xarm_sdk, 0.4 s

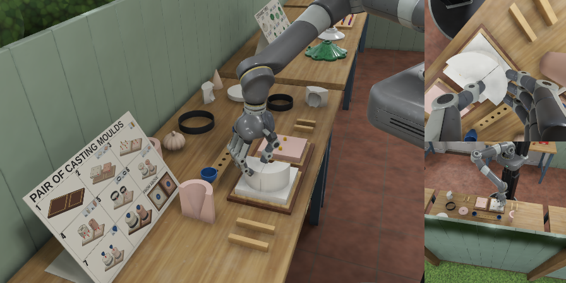R 443 236 939, 2 1 -100, 22 98 1, 44, tips 0 -33 175, 30 29 177, 0 34 179, -30 29 177. Base. Camera -278 832 1619, 71 -45 -54, -57 -82 -7
arm.set_servo_cartesian([442.7, 235.8, 939.1, 179.4, 0.8, 167.3])
arm.set_gripper_position(243)
arm.move_thumb(0.0, -32.6, 174.9)
arm.move_index(30.3, 29.1, 177.3)
arm.move_middle(0.0, 34.2, 178.6)
arm.move_ring(-30.3, 28.9, 177.3)
base.move(0.0, 0.0, 0.0)

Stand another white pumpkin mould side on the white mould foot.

arm.set_servo_cartesian([442.3, 235.1, 937.0, 179.4, 0.9, 167.3])
arm.set_gripper_position(299)
arm.move_thumb(0.0, -38.2, 175.0)
arm.move_index(30.3, 35.5, 177.4)
arm.move_middle(0.0, 40.2, 178.7)
arm.move_ring(-30.3, 35.4, 177.4)
base.move(-0.2, 0.0, 0.0)
